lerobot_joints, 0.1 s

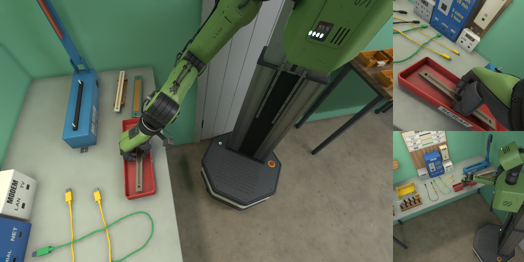R joints -3 30 114 -90 59, 434 -367 842, -1 2 -100, 61 -79 -2, 18, tips 16 31 123, 23 65 125, 6 63 124, -11 43 56. Torso joints 728. Base. Camera 616 -103 1419, -51 -20 -84, -41 91 4
{"j1.pos": -2.9, "j2.pos": 30.3, "j3.pos": 113.7, "j4.pos": -89.9, "j5.pos": 59.4, "grip.pos": 18, "thumb_x.pos": 16.0, "thumb_y.pos": 31.5, "thumb_z.pos": 123.2, "index_x.pos": 23.0, "index_y.pos": 65.4, "index_z.pos": 124.7, "middle_x.pos": 5.9, "middle_y.pos": 62.5, "middle_z.pos": 124.2, "ring_x.pos": -10.7, "ring_y.pos": 42.7, "ring_z.pos": 56.0, "t1.pos": 728.4, "forward.pos": 0.0, "left.pos": 0.0, "turn_left.pos": 0.0}

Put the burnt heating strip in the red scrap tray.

{"j1.pos": -2.7, "j2.pos": 30.2, "j3.pos": 113.6, "j4.pos": -90.0, "j5.pos": 59.2, "grip.pos": 33, "thumb_x.pos": 14.0, "thumb_y.pos": 21.0, "thumb_z.pos": 124.2, "index_x.pos": 23.0, "index_y.pos": 65.2, "index_z.pos": 124.5, "middle_x.pos": 5.9, "middle_y.pos": 71.0, "middle_z.pos": 125.2, "ring_x.pos": -10.7, "ring_y.pos": 42.7, "ring_z.pos": 56.0, "t1.pos": 728.3, "forward.pos": 0.0, "left.pos": 0.0, "turn_left.pos": 0.0}
